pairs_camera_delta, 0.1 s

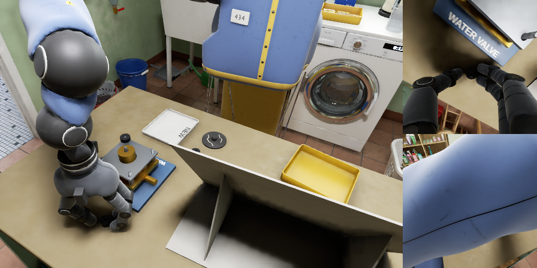R -212 180 588, -3 74 67, 100 -3 8, 31, tips 0 -28 177, 15 26 178, -15 26 178. Camera 552, 3 -75 -66

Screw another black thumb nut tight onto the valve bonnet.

position x=+0 y=+0 z=+0 rotation rx=+0.0 ry=+0.0 rz=+0.0 grip=-3 thumb thumb_x=+0 thumb_y=+4 thumb_z=+0 index index_x=+0 index_y=-4 index_z=+0 middle middle_x=+0 middle_y=-4 middle_z=+0
